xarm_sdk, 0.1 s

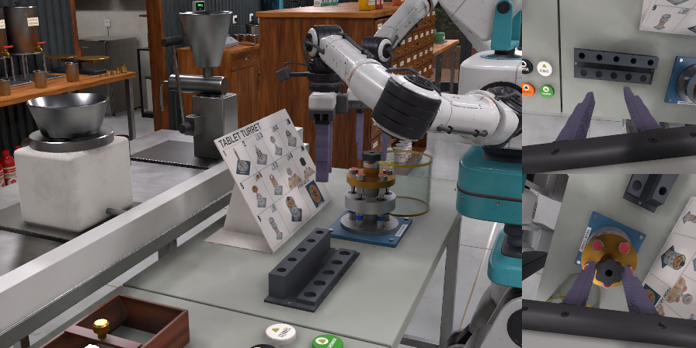R 358 -4 202, 0 0 -100, 96 27 0, 47. L 360 325 249, 0 0 -100, 26 -97 0, 54. Base. Camera -76 1468 614, 43 -85 -29, -89 -45 -2
right.set_servo_cartesian([358.5, -4.4, 201.6, -180.0, -0.2, 105.6])
right.set_gripper_position(313)
left.set_servo_cartesian([360.0, 325.3, 248.6, 179.8, 0.1, 14.9])
left.set_gripper_position(357)
base.move(0.0, 0.0, 0.0)

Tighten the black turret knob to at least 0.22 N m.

right.set_servo_cartesian([359.3, -4.9, 201.6, -180.0, -0.2, 105.6])
right.set_gripper_position(386)
left.set_servo_cartesian([360.2, 325.1, 248.7, 179.8, 0.1, 14.9])
